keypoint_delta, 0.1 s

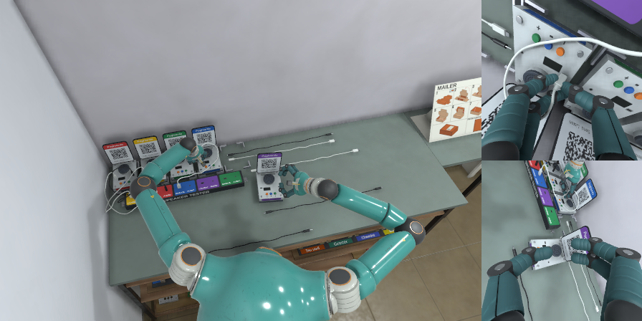R 147 1143 751, -62 55 56, 11 -64 76, 25, tips 0 -21 130, 12 20 131, -12 20 130. L -219 1318 987, 7 92 39, -80 28 -53, 0, tips 0 7 143, 12 -13 147, -12 6 142. Base. Camera 1388, -1 80 59, 100 1 0

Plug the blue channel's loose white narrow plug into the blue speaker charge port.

R500500501499503496500498503t500500500i500500500m500500500 L498510499495501497502499502t500476484i500528486m500514491
